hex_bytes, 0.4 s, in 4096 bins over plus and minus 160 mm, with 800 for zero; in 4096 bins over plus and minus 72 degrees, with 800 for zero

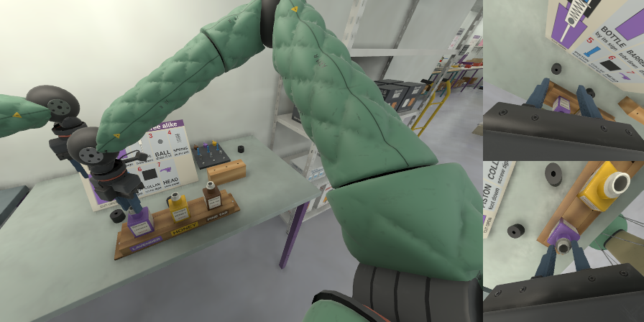R -325 392 313, 0 100 0, 97 0 -24, 31. L -468 329 413, 0 100 0, 69 0 72, 54. Base. Camera 541, 0 58 82, 100 -1 0

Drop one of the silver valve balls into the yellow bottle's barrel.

8598256E38047FE815ACA8057FF80480080080082F800800800
